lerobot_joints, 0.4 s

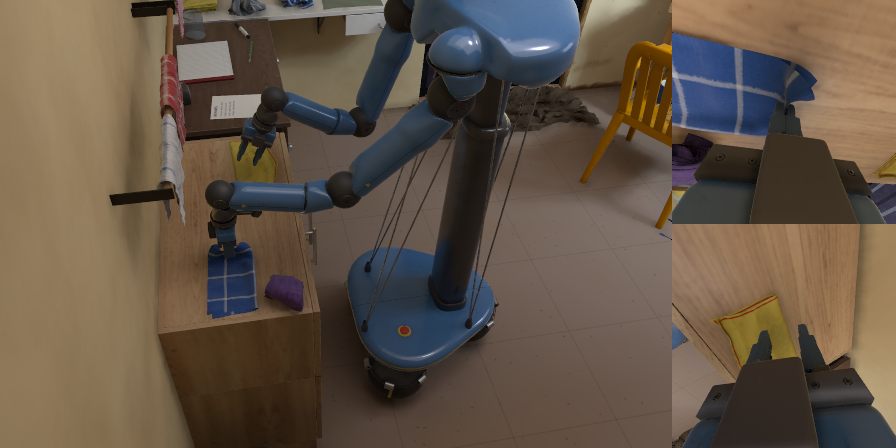R joints -12 13 112 -5 -101 -75, 564 -130 913, 42 0 -91, 90 -9 42, 40. L joints -3 37 62 2 -99 3, 647 174 830, 0 -4 -100, -1 -100 4, 3. Torso joints 641. Base. Camera 578 1391 2124, -13 -70 -71, -98 18 1
{"right_j1.pos": -12.5, "right_j2.pos": 13.4, "right_j3.pos": 112.3, "right_j4.pos": -5.4, "right_j5.pos": -101.3, "right_j6.pos": -74.6, "right_grip.pos": 43, "left_j1.pos": -3.4, "left_j2.pos": 37.1, "left_j3.pos": 62.3, "left_j4.pos": 2.1, "left_j5.pos": -99.3, "left_j6.pos": 3.2, "left_grip.pos": 3, "t1.pos": 641.2, "forward.pos": 0.0, "left.pos": 0.0, "turn_left.pos": 0.0}

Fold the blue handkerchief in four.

{"right_j1.pos": -12.5, "right_j2.pos": 13.4, "right_j3.pos": 112.3, "right_j4.pos": -5.4, "right_j5.pos": -101.3, "right_j6.pos": -74.6, "right_grip.pos": 43, "left_j1.pos": 3.2, "left_j2.pos": 37.3, "left_j3.pos": 65.8, "left_j4.pos": 13.5, "left_j5.pos": -103.0, "left_j6.pos": -0.7, "left_grip.pos": 2, "t1.pos": 641.2, "forward.pos": -0.2, "left.pos": 0.0, "turn_left.pos": 0.0}
